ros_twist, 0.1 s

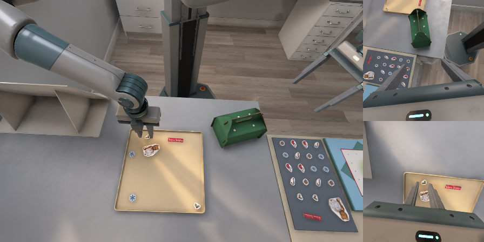R 424 -424 44, -1 0 -100, 48 87 0, 31. L 581 138 191, -7 -42 -91, -99 16 0, 120. Base. Camera 726 -437 644, -43 24 -87, 42 91 4

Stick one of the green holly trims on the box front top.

right_twist: {linear: {x: 0.001, y: 0.000, z: -0.067}, angular: {x: 0.00, y: 0.00, z: 0.09}}
right_gripper: {position: 0.031}
left_twist: {linear: {x: 0.000, y: 0.000, z: 0.000}, angular: {x: 0.00, y: 0.00, z: 0.00}}
left_gripper: {position: 0.120}
cmd_vel: {linear: {x: 0.000, y: 0.000}, angular: {z: 0.00}}
